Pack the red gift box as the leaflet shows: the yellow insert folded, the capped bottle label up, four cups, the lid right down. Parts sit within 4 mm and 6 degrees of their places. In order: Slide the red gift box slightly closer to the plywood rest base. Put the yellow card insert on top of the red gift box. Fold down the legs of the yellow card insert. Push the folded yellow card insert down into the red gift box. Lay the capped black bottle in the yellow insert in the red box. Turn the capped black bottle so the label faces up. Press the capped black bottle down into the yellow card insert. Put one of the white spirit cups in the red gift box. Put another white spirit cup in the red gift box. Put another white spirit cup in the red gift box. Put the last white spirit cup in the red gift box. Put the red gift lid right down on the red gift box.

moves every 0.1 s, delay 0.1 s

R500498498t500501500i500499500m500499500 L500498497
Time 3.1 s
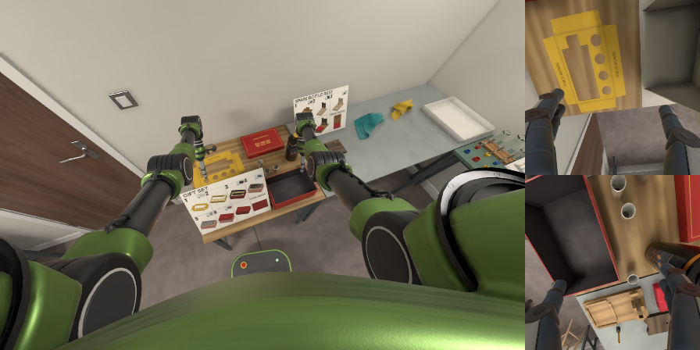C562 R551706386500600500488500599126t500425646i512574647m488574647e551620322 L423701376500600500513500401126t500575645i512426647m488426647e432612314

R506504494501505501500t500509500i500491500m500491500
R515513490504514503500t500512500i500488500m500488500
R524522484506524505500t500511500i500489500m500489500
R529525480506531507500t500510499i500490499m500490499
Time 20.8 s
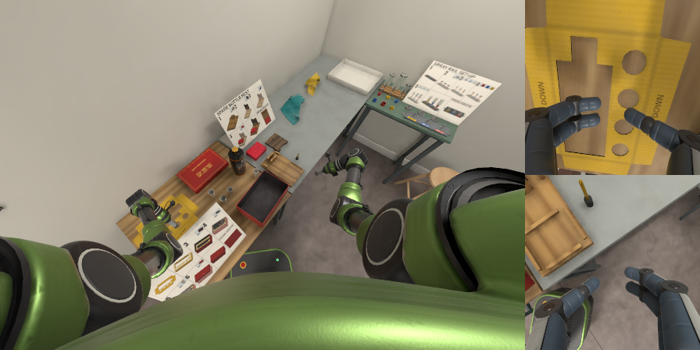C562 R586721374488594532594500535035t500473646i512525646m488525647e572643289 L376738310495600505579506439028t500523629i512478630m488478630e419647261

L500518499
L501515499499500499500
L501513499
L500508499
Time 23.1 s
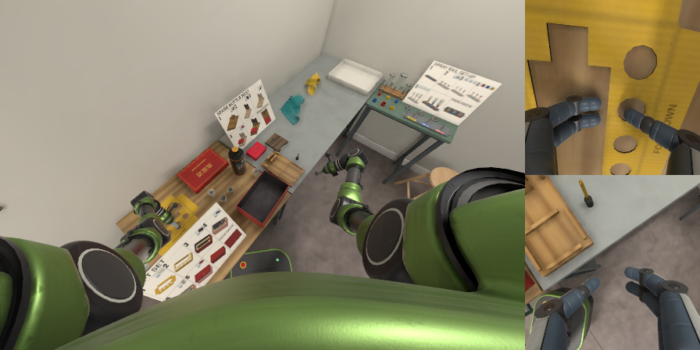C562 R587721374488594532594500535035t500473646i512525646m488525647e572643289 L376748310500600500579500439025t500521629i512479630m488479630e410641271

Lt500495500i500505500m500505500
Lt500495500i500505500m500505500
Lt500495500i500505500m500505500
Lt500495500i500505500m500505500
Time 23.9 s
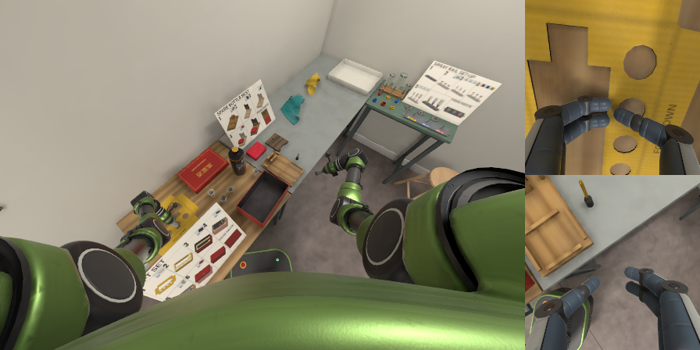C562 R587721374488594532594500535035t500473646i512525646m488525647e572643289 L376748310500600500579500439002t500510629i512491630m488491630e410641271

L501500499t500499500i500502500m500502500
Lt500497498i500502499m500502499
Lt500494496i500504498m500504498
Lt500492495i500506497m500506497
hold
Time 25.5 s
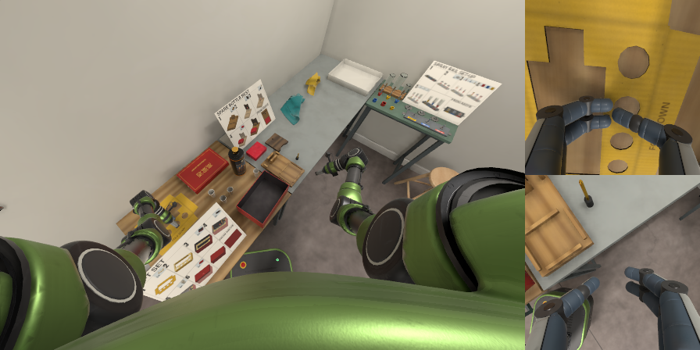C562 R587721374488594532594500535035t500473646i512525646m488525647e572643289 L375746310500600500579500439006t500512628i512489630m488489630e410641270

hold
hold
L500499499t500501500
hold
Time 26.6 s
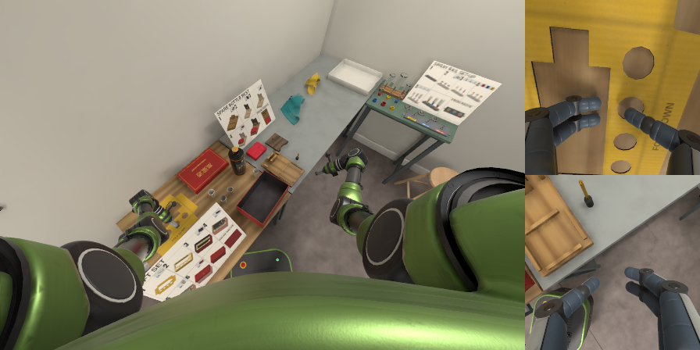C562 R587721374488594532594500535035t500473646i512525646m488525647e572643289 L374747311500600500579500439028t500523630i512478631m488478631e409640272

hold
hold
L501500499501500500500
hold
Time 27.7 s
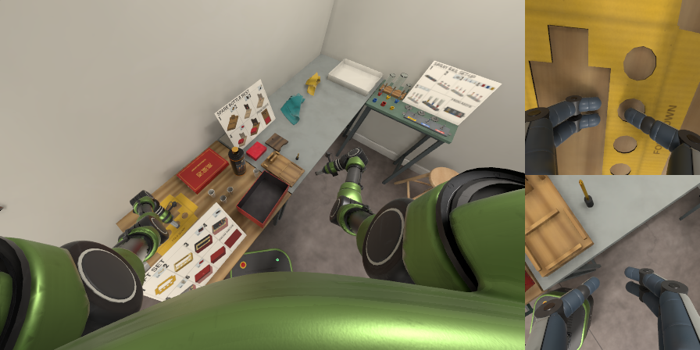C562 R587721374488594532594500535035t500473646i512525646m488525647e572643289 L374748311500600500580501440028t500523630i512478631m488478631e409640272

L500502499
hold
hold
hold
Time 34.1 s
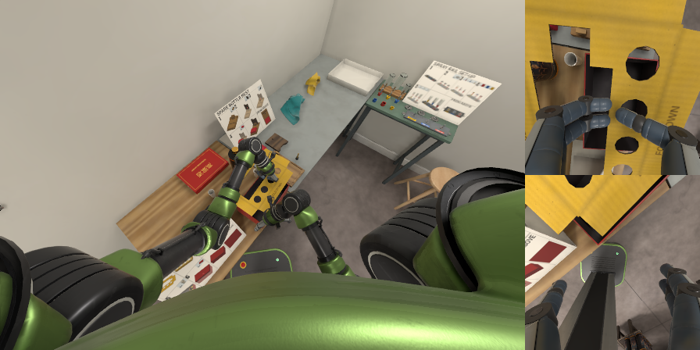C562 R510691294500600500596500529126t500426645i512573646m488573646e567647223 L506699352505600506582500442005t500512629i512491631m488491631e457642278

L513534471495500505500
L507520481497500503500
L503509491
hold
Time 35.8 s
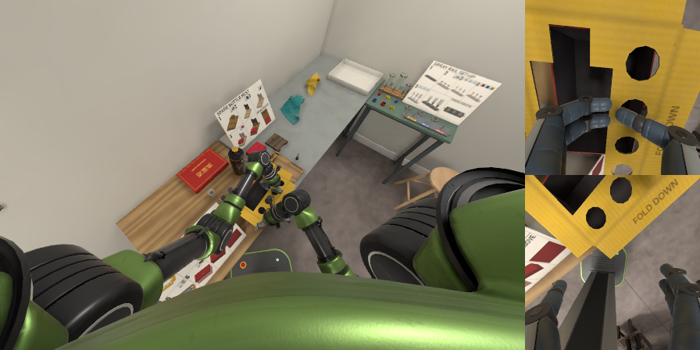C562 R510691294500600500596500529126t500426645i512573646m488573646e567647223 L510710343499600500582501442005t500512629i512491631m488491631e460643275

L498527499
L499524500
L499519500
L500513499
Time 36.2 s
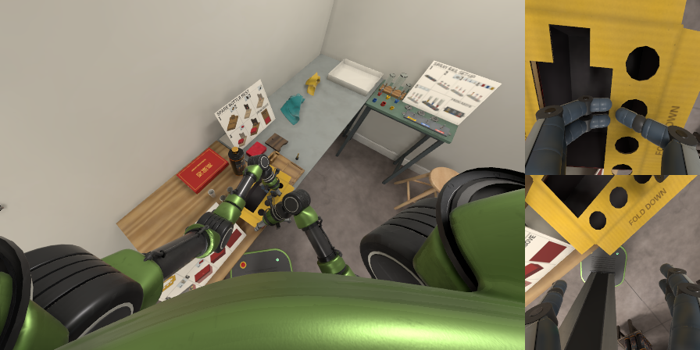C562 R510691294500600500596500529126t500426645i512573646m488573646e567647223 L510719343500600500582500443005t500512629i512491631m488491631e460643277

L499511499
L499507498500501500500
Lt500494497i500505497m500505497
L500501499t500498499i500502499m500502499
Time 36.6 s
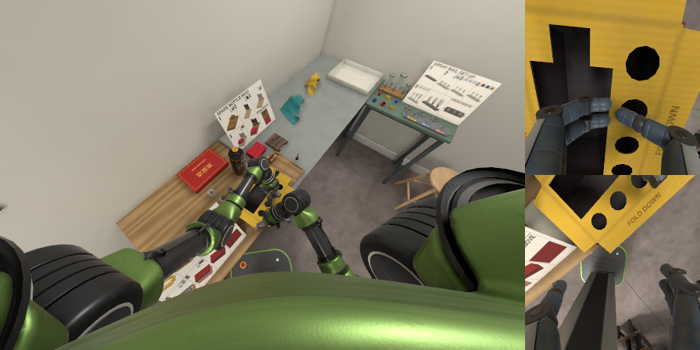C562 R510691294500600500596500529126t500426645i512573646m488573646e567647223 L510723343500600500582500442004t500512629i512491631m488491631e461642278

Lt500501500i500499500m500499500
Lt500502500i500498500m500498500
Lt500504500i500496500m500496500
Lt500509500i500490500m500490500
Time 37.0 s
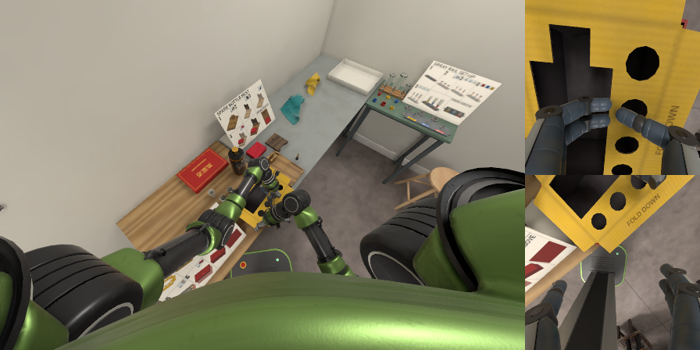C562 R510691294500600500596500529126t500426645i512573646m488573646e567647223 L510723343500600500581500442006t500513629i512490631m488490631e461642278

Lt500510501i500488500m500488500
L499499499
hold
hold
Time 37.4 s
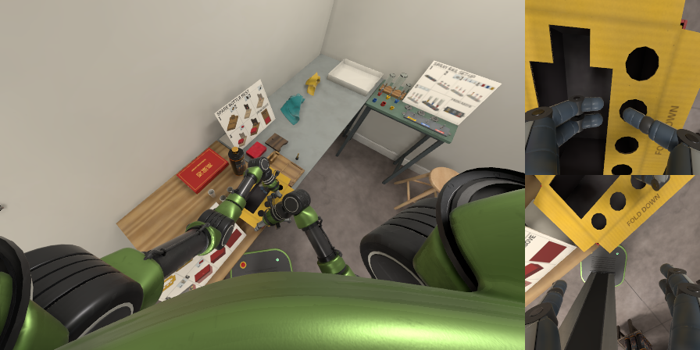C562 R510691294500600500596500529126t500426645i512573646m488573646e567647223 L510723343500600500581500442026t500522629i512479631m488480631e461642278

hold
hold
L500491499
L500481499500499500500
L500468499
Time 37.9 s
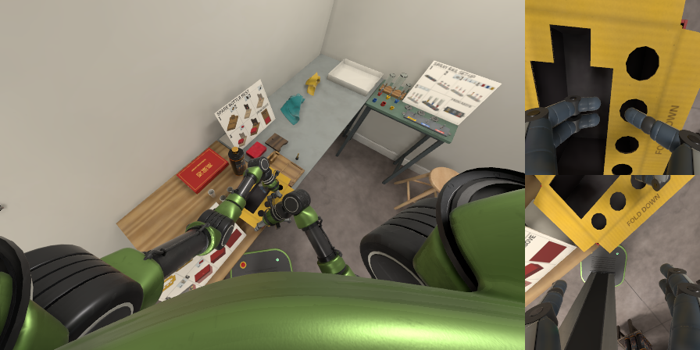C562 R510691294500600500596500529126t500426645i512573646m488573646e567647223 L510723343500600500581500442029t500524630i512477631m488477631e461642278

L499462498
L499469499
hold
hold
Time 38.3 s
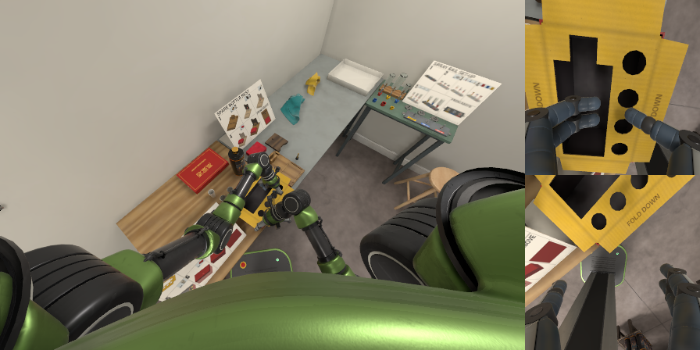C562 R510691294500600500596500529126t500426645i512573646m488573646e567647223 L510712343500600500582500443029t500524630i512477631m488477631e459643275

hold
L500499499
hold
Lt500502502i500498502m500498502
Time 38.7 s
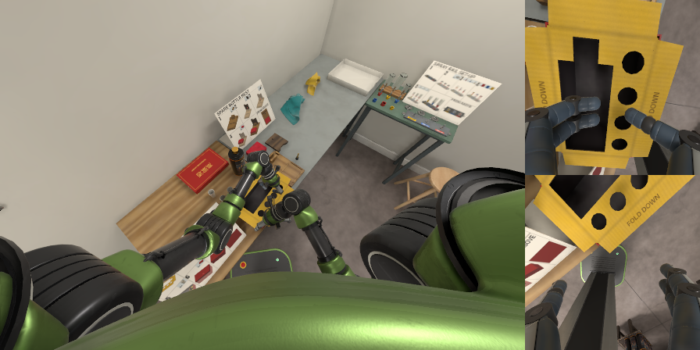C562 R510691294500600500596500529126t500426645i512573646m488573646e567647223 L510711343500600500582500443029t500524630i512477631m488477631e459643275

Lt500514511i500487510m500487510
Lt500532517i500469517m500469517
Lt500543514i500460514m500460514
Lt500537506i500465507m500465507
hold
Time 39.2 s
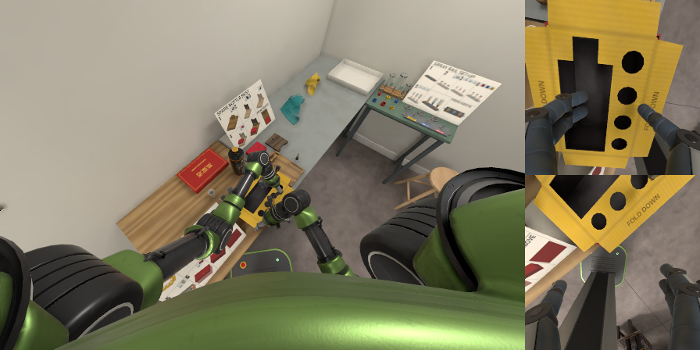C562 R510691294500600500596500529126t500426645i512573646m488573646e567647223 L510711343500600500582500443084t500552646i512450647m488451647e459643275

Lt500510499i500488499m500488499
Lt500504499i500493499m500493499
Li500496499m500496499
R496505504 L497499505500495500500t500499500i500499500m500500499
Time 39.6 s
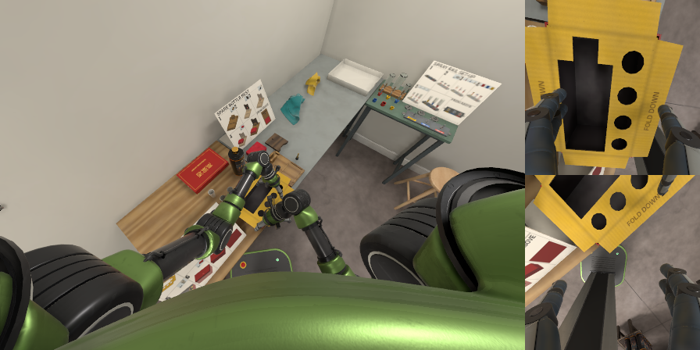C562 R510691294500600500596500529126t500426645i512573646m488573646e567647223 L510711343500600500582500443126t500575646i512427647m488427647e459643275

R491515512 L494499515500487500500t500499500i500501500m500501500
R485527522 L490498526501477500500
R481536529 L487496533500469500500
R479538532 L485495539500465500500
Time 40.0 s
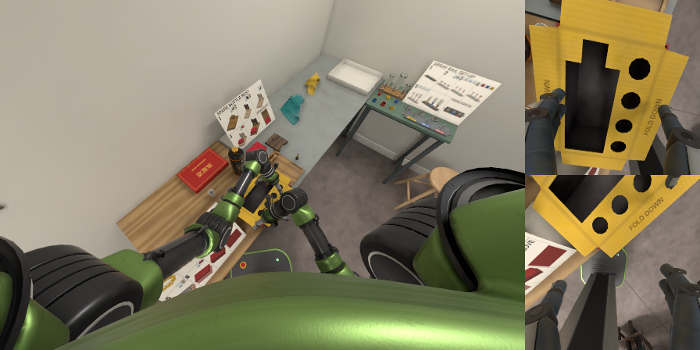C562 R509694296500600500596500529126t500426645i512573646m488573646e565648227 L509711346500600500586500449126t500574646i512427647m488427647e459643277

R481535530500500500500 L485494541500463500500
R486526522 L485495541501462500500
R492515512 L485496541501462500500
L486497535501466500500
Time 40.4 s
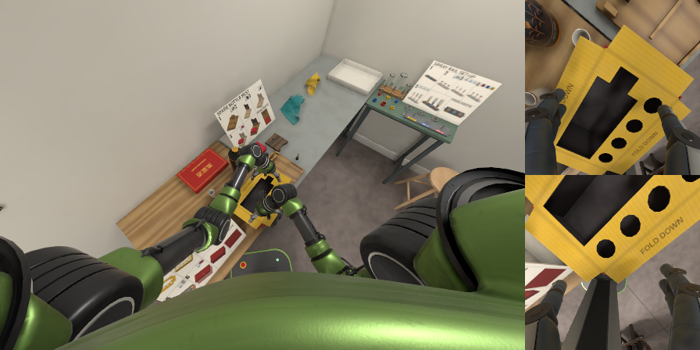C562 R502707307500600500596500529126t500426645i512573646m488573646e560651236 L504709360500600499600500492126t500574646i512427647m488427647e458641281

L489498528501473500500
L492498518501481500500
hold
L498499503
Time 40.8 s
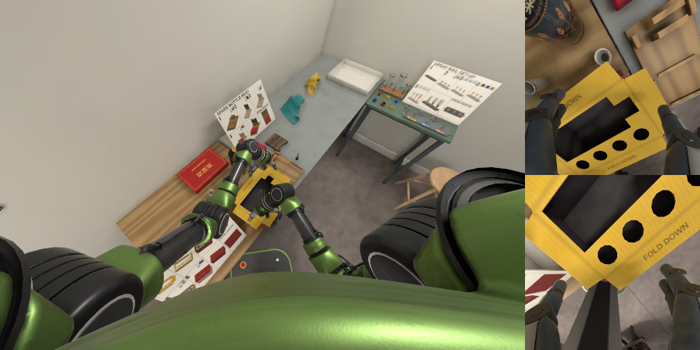C562 R501709308500600500596500529126t500426645i512573646m488573646e559651238 L500709371500600499597500525126t500574646i512427647m488427647e457639285

L499499500501499500500
hold
L500499499
hold
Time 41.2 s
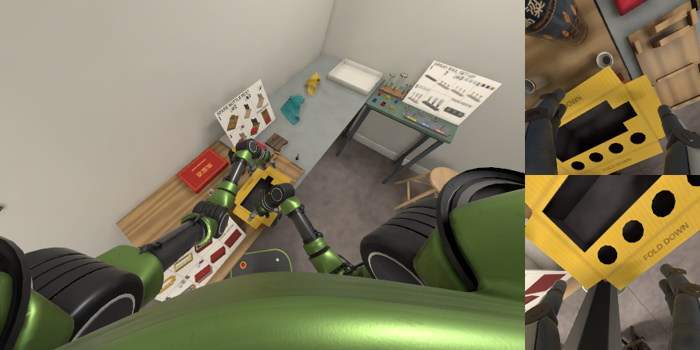C562 R502709308500600500596500529126t500426645i512573646m488573646e560651237 L499709372500600500596500529126t500574646i512427647m488427647e457639285

hold
R499511499 L499510499
R499521499 L498521498
R500528499 L498528498500499500500
R500527499 L499527499
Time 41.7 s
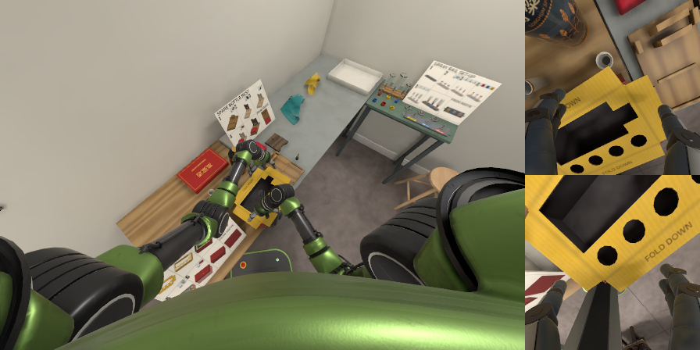C562 R501712308500600500596500529126t500426645i512573646m488573646e559651238 L499712372500600500596500529126t500574646i512427647m488427647e457638286

R500522499 L500522499
R500517500 L500517498
R500513500 L500513497
R500512500 L500511497
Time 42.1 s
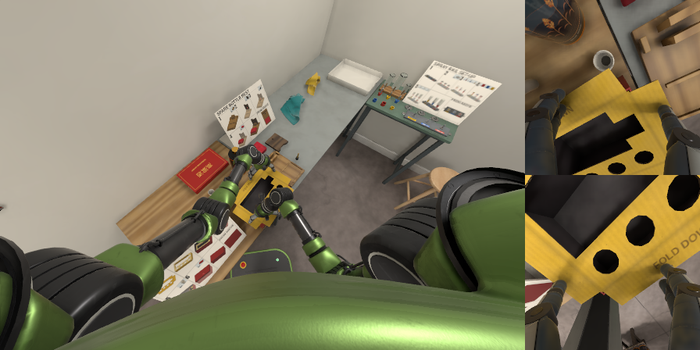C562 R501720308500600500596500529126t500426645i512573646m488573646e559652238 L499720371500600500595500530126t500574646i512427647m488427647e458637288

R499513502500499500500 L500513494500499499500
R499514505499499501500 L501515492
R499512505i500498501 L500514492500499499500
Rt500501501i500496502 L500511493
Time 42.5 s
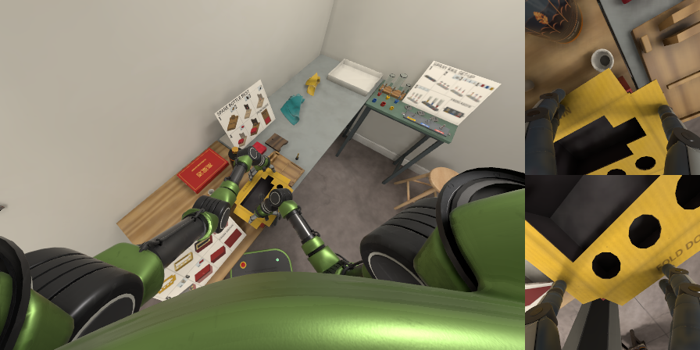C562 R501723310500600500595500530126t500425645i512576645m488573646e558652241 L500722372501600501595499530126t500574645i512427647m488425646e458636290

R500505503 Lm500504502
Ri500494503 Lm500505502
Rt500504501i500492503 Lm500506502
Ri500491504
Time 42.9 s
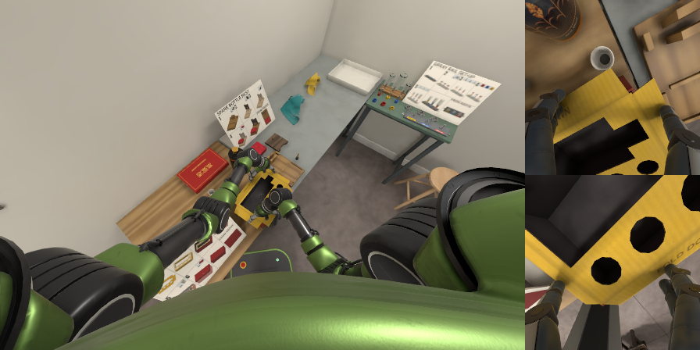C562 R501724310500600500595500530126t500423645i512577645m488573646e558652241 L500724371501600501595499531126t500576645i512427647m488423645e458637289

Rt500505502 Lt500496502m500508503
Rt500506502i500489504m500498500 Lt500495502i500502500m500509503
R500504503500499501500i500491503m500497501 L500505494499499499500t500493503i500502501
R499506506501498502500t500510503i500489504m500494502 L501508491498498498500t500490504i500505502m500511504
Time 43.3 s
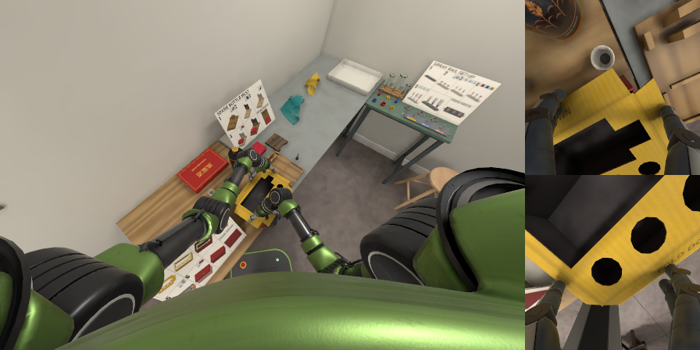C562 R501724311500600500595500530126t500424645i512578645m488573646e558652241 L500724371501600501595499531126t500577644i512427647m488423645e458637289

Rt500513504i500486505m500492503 L501508491t500486505i500508503m500514505
R499504505t500511504i500488505m500494502 L501508491t500488504i500507502m500513505
R500503504501498501500t500506502i500491503m500499500 Lt500494502i500501500m500509504
R500503504
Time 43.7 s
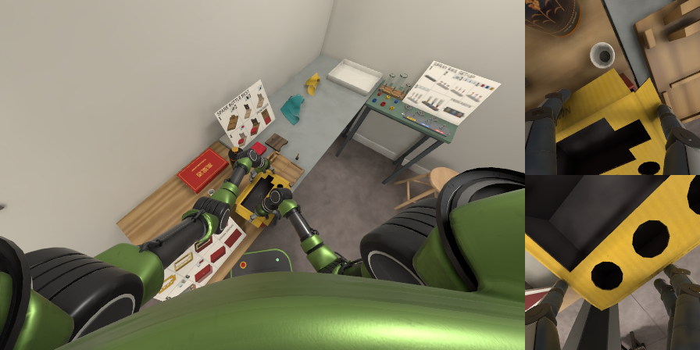C562 R501725311499600500595501531126t500428646i512577645m488566649e557652242 L500724371502600500595498532126t500572646i512434649m488424645e458637289

Ri500491503
Rt500504501i500492503
Rt500503502i500493503m500502500
Rt500502501i500494502m500502499
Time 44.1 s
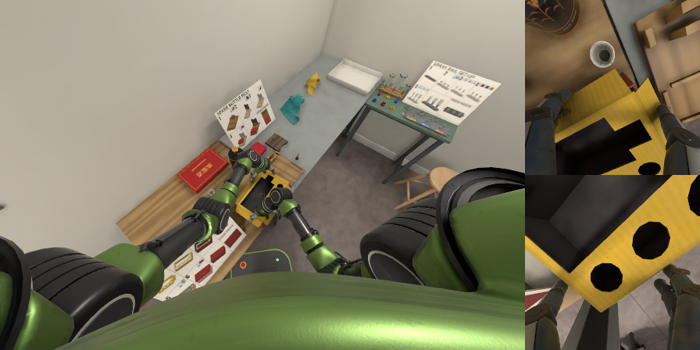C562 R501725312498600501595501531126t500428646i512576645m488567648e557652242 L500724370502600500595498532126t500572646i512433649m488424645e458637289

R499502503501499501500t500505502i500493503m500501500 L500507494498500499500
R499504505506499502500t500506502i500492503m500499500 L500509492494499498500
R499505506509498504500 L500511490490498496500
R499504506509498504500t500506502 L500511490
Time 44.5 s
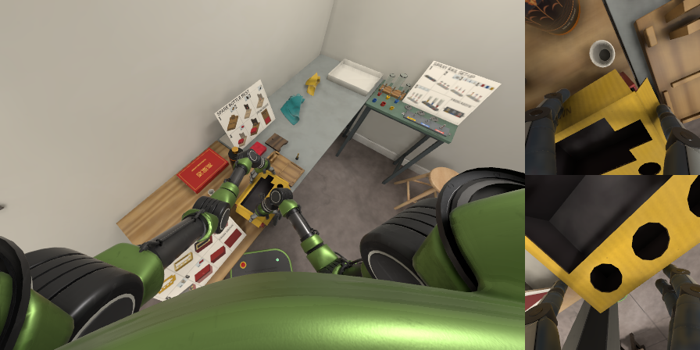C562 R501725312498600502595502531126t500427646i512576645m488569648e557652241 L500725370503600498595498532126t500572646i512433649m488424645e458636290

hold
R499503505503498501500
hold
hold
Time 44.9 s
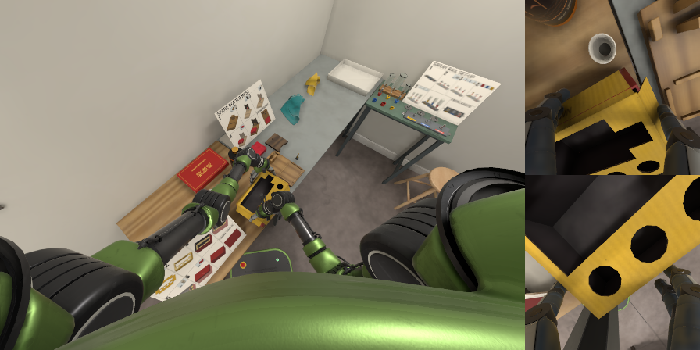C562 R501726313495599509595502532126t500427645i512576645m488568648e559651239 L500726369505600492594498533126t500573646i512433649m488424645e459633294

hold
hold
R498500504502499501500 L499503493496499498500
R498498504505498502500 L500501492494498498500
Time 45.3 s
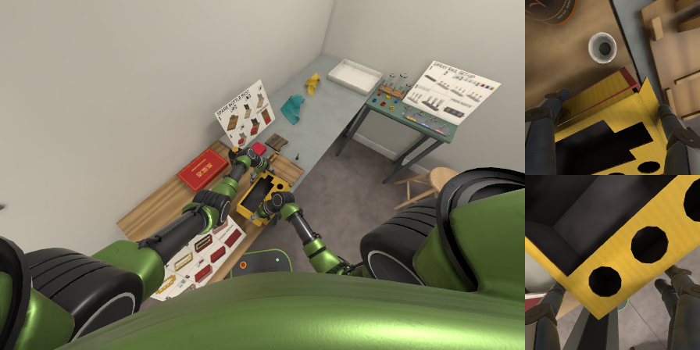C562 R501726313495599509595502533126t500427645i512577644m488568648e559652239 L500726369506600492594497533126t500574646i512433649m488424645e459633294

R498495504507497503500 L501497492493498497500
R498493504507497504500 L500496492493498497500
R498494504506498503500 L500498491494498497500
hold
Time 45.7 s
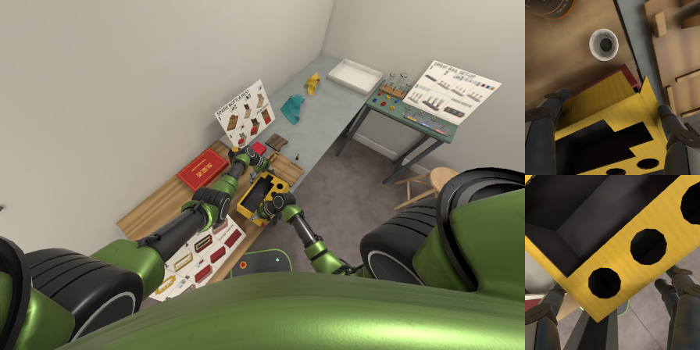C562 R501725313493599515594502534126t500428646i512578644m488568648e560651235 L500725368508599486594497534126t500573646i512433649m488423645e458632295

L501500493
Lm500507502
hold
hold
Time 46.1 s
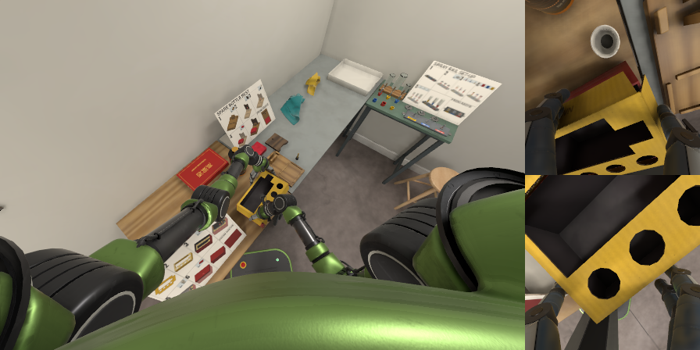C562 R501724313491598517594502534126t500429646i512577644m488568648e561651234 L500724367510598484594497535126t500572646i512433649m488425646e458631296

R498496502 L501498494498499500500
R498492502502498501500 L500493494
R498488503 L500490494497499500500
R498486503503498501500 L500487494497499499500
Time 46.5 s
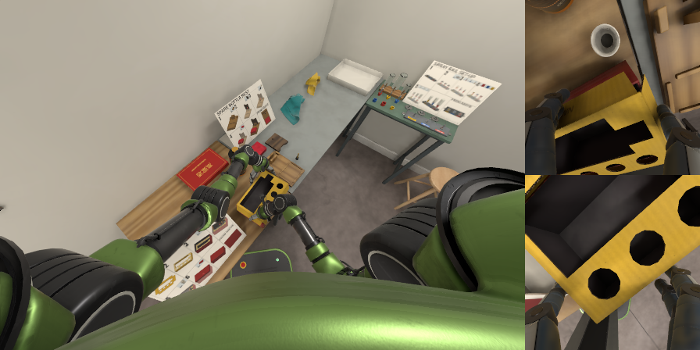C562 R501724313491598517594502534126t500429646i512577644m488568648e561651234 L500724367510598483594497535126t500572646i512433649m488425645e458632295

R498484504503498501500 L501485494497498499500
R498482505504498501500 L501484492496498499500t500496501m500507503
R499481506 L501483492t500495501i500501500m500508503
R499481507 L501483491i500502501m500508503
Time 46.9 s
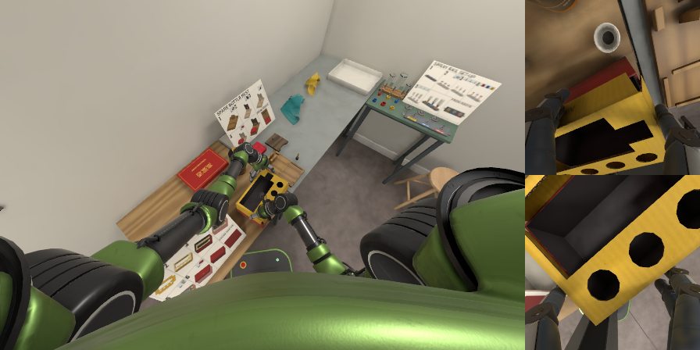C562 R501720314490598519594503535124t500430647i512575645m488568648e561650233 L500720367510598481594497535123t500570647i512433649m488426646e457633293

R499485506t500505502i500492503m500498501 L500488491t500495502i500503501m500509503
L500494492t500493502i500504501m500508502
Rt500508502m500497501 Lt500491502i500504501
Lt500489502i500504500m500507502
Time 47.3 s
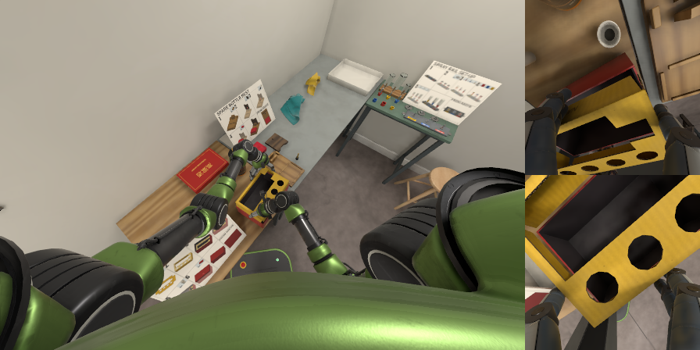C562 R501715314490597521593502535122t500430647i512572647m488567648e561650232 L500714366511597480593497536119t500568647i512435649m488430647e457635291

Rt500510503i500494502m500496501 L500502494499500500500i500503500m500508502
Rt500510503i500492503 Lt500490503i500503501m500510503
Rt500510503i500491503m500496501
Rt500511503i500490503m500497501 Lt500489503i500503501m500512503
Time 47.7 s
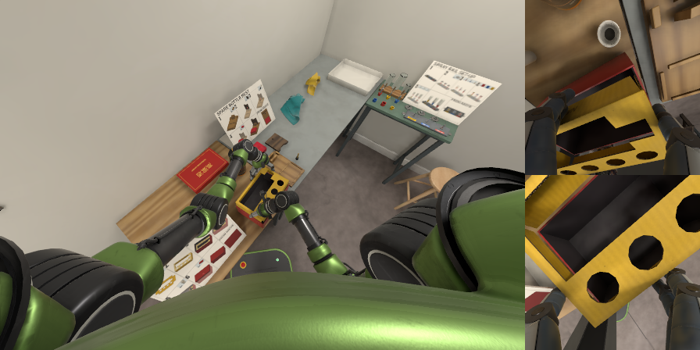C562 R501714314490597521593502536119t500432647i512572647m488563649e561650232 L500714366511597479593497536114t500566648i512440650m488430647e457635291

Rt500512503m500496501 Lt500487502i500504500
hold
Rt500514503i500489503m500497500 Lt500486503i500503501m500514504
Rt500514503i500488503m500497500 Lt500486503i500503501m500515504
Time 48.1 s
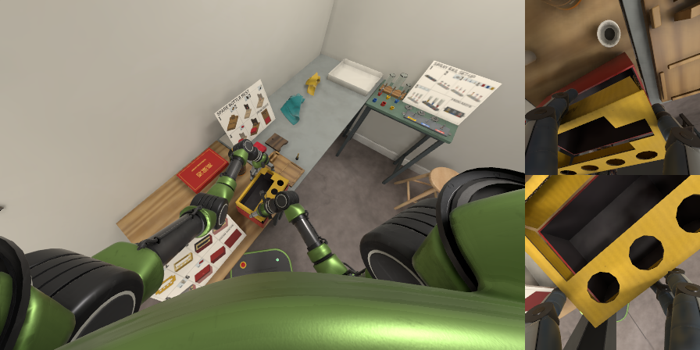C562 R501714314490597521593502536116t500433647i512571647m488560650e561650232 L501714366511597479593497536111t500565648i512443651m488430647e457635291

Rt500515503i500487503m500497500 Lt500485503m500516504
Rt500515503i500485504m500497501 Lt500484503i500503500m500517504
Rt500516503m500497501 Lt500483503i500503500m500518504
Rt500516503i500484504m500497501 Lt500482503i500503500
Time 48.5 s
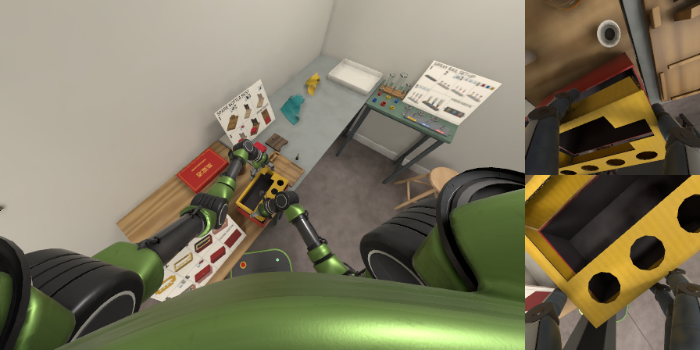C562 R501714314489597521593502537112t500435648i512572647m488556650e561650232 L501714366511597479593498536108t500564648i512446651m488430647e457635291

Rt500517503i500483504m500497500 Lt500481503i500503500m500519504
Rt500517503i500482504m500497500 Lt500480503i500503500m500520504
Rt500518503i500481504m500496500
Rt500519503i500482504
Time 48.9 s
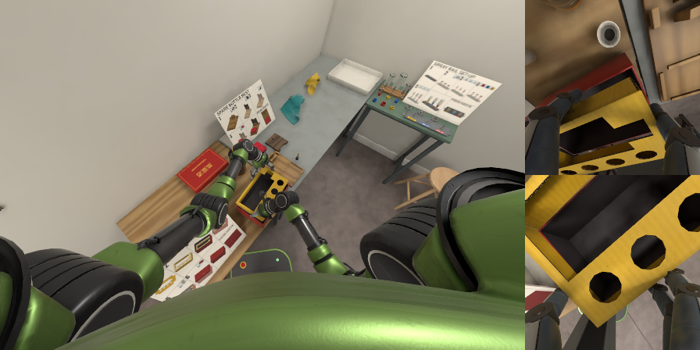C562 R501715314490597521593502537108t500437648i512570647m488553651e562650232 L501714366511597479593497537103t500561648i512449651m488432647e457635291

Rm500497500
Rt500519503
Rm500499501
R499497506 L499502491
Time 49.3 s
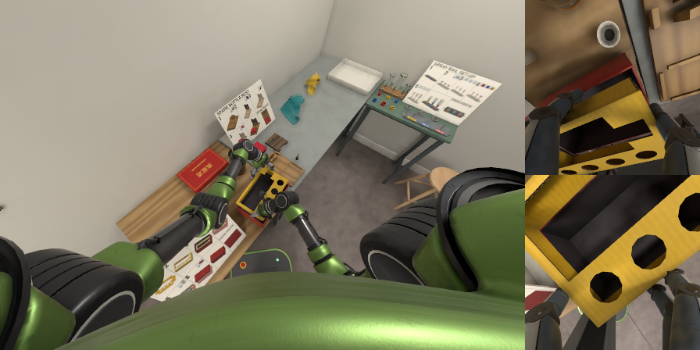C562 R501714314489597521593502537104t500438648i512569647m488550651e562650232 L501714366511597479593498537102t500561648i512450651m488433648e457635291

R500497508 L498502490
R501497509m500499500 L497502489
Ri500481505 Lm500518504
hold
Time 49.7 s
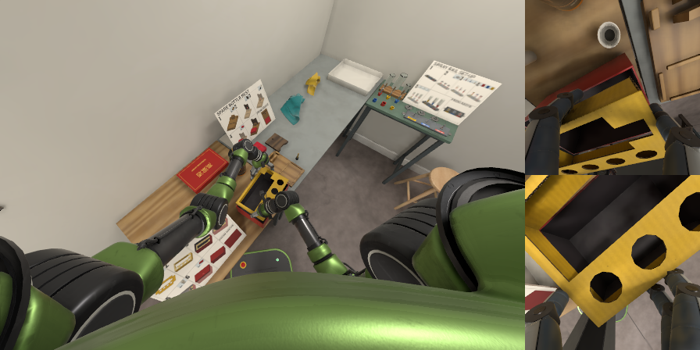C562 R501714314489597521593502537103t500438648i512569647m488549652e561650232 L500714366511597479593497537102t500561648i512450651m488433648e457635291

L498504488
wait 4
R498498509499503500500 L500506489499502499500
R497499508499504500500 L500508490498503499500
R496499508498505499500 L501510490497504498500
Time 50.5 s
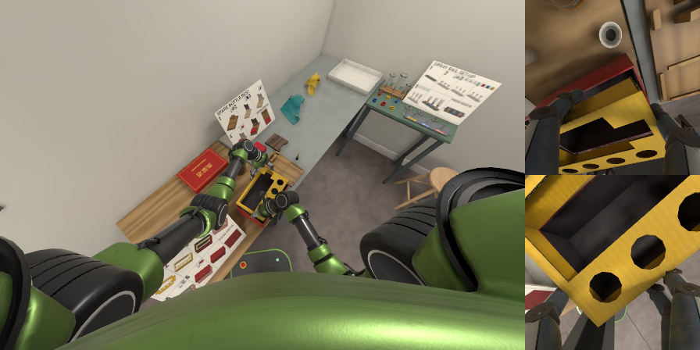C562 R501715314490597521593502538103t500438648i512568648m488548652e561650232 L500714366511597479593498537102t500561648i512450651m488434648e456635291

R496499508 L501510491497504498500
R496499507498505499500 L502511491497504498500
R496499507 L502510491498504498500
R497499506498504500500 L501508491
